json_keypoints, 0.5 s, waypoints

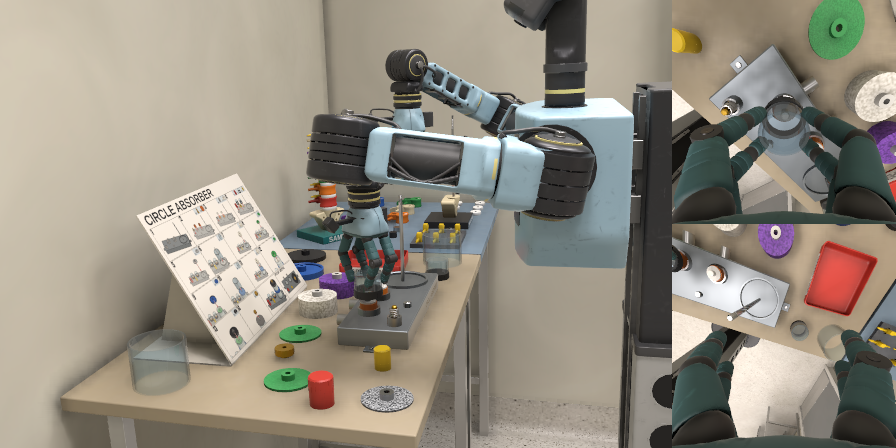R 363 -299 262, 1 0 -100, 34 -94 0, 112, tips 19 -66 131, 19 66 131, -19 66 131, -19 -66 131. L 395 -32 108, 0 0 -100, 80 -60 0, 34, tips 19 25 130, 19 -25 131, -19 -25 131, -19 25 131. Base. Camera 77 1169 506, 29 -93 -23, -96 -28 -5
{"right": {"points": [362.0, -299.7, 381.7, 340.4, -237.4, 261.7, 384.9, -361.4, 261.6], "thumb": [18.6, -65.9, 131.1], "index": [18.6, 65.7, 131.2], "middle": [-18.6, 65.7, 131.2], "ring": [-18.6, -65.7, 131.2]}, "left": {"points": [394.8, -31.6, 228.5, 416.3, -47.7, 108.5, 373.3, -15.6, 108.5], "thumb": [18.9, 25.0, 130.4], "index": [18.6, -24.9, 130.5], "middle": [-18.6, -24.6, 130.8], "ring": [-18.6, 25.0, 130.8]}, "base": [0.0, 0.0, 0.000]}

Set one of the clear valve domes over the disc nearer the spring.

{"right": {"points": [361.9, -299.5, 381.7, 340.4, -237.2, 261.7, 384.9, -361.2, 261.7], "thumb": [18.6, -65.8, 131.2]}, "left": {"points": [394.9, -31.8, 215.3, 410.4, -43.4, 95.3, 379.8, -20.5, 95.3], "thumb": [18.6, 17.5, 128.4], "index": [19.6, -11.9, 126.7], "middle": [-17.6, -11.7, 126.9], "ring": [-17.6, 11.4, 126.8]}, "base": [0.1, 0.0, 0.000]}
